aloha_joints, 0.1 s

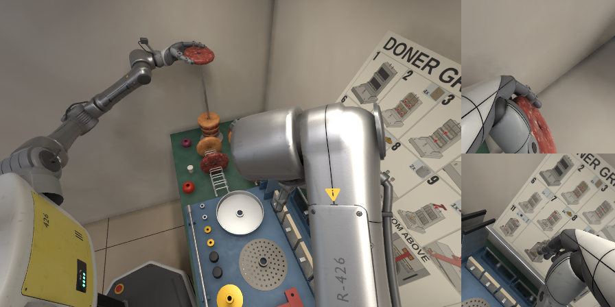R joints 89 59 -43 95 -107 100 -130, 620 -170 511, 0 0 -100, 100 0 0, 104, tips 9 -10 133, 25 112 135, 7 113 135, -11 113 131. L joints 12 69 12 105 60 -30 102, 683 543 501, 71 -71 -3, -71 -71 0, 102, tips 8 13 131, 25 -93 135, 7 -118 133, -12 -97 131. Torso joints 688. Base. Camera 400 -318 899, 28 60 -75, 88 -46 -4
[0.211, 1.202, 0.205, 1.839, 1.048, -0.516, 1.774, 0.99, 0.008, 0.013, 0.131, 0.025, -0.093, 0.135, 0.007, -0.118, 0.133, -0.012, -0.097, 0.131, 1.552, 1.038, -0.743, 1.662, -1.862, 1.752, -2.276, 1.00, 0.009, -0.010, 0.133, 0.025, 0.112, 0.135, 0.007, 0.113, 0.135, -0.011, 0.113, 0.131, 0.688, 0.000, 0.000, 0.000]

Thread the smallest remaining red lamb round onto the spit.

[0.207, 1.190, 0.209, 1.839, 1.044, -0.503, 1.769, 0.75, 0.004, -0.005, 0.134, 0.025, -0.086, 0.135, 0.007, -0.101, 0.135, -0.010, -0.097, 0.131, 1.552, 1.038, -0.743, 1.662, -1.862, 1.752, -2.276, 1.00, 0.009, -0.010, 0.133, 0.025, 0.112, 0.135, 0.007, 0.113, 0.135, -0.011, 0.114, 0.131, 0.688, 0.000, 0.000, 0.000]
